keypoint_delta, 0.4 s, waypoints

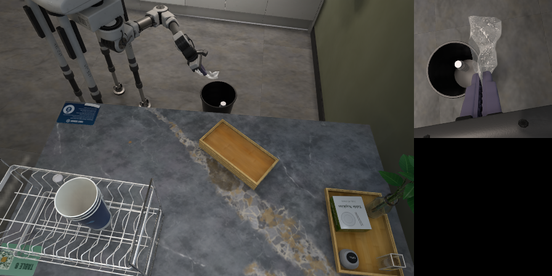R 26 1088 1144, 53 85 -2, -5 1 -100, 2. Base. Camera 1704, 3 84 54, 100 -4 0

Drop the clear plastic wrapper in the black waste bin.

R569603571483501546500501539
